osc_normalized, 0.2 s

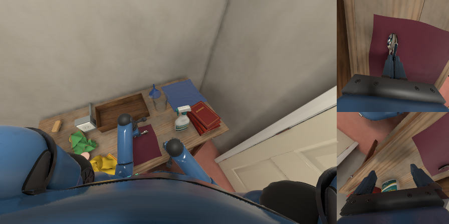R 315 0 88, 31 0 -95, 0 100 0, 94. L 386 253 43, 7 -10 -99, -87 -49 -1, 7. Base. Camera 101 8 790, 55 7 -83, 12 -99 0

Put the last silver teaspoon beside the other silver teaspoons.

[0.000, 0.000, 0.000, 0.000, 0.000, 0.000, -1.00, 0.000, 0.000, -0.027, 0.000, 0.000, 0.000, 1.00, 0.000, 0.000, 0.000]
